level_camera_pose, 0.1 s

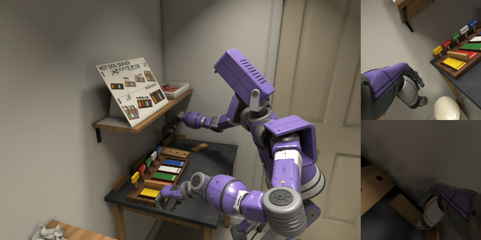R -110 722 1624, 3 96 27, -91 -8 40, 31, tips 15 24 125, 21 70 125, 4 70 126, -12 71 122. L -63 650 758, -23 97 11, 88 26 -39, 25, tips 15 -27 124, 21 -67 125, 4 -67 126, -13 -67 122. Base. Camera 792, -1 34 94, 100 2 0
R473680656503596527409492540031t500500500i500500500m500500500r500500500 L484662440477597511588526461025t500500500i500500500m500500500r500500500 B500500500

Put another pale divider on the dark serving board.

R473682656i500501501 Li500501500
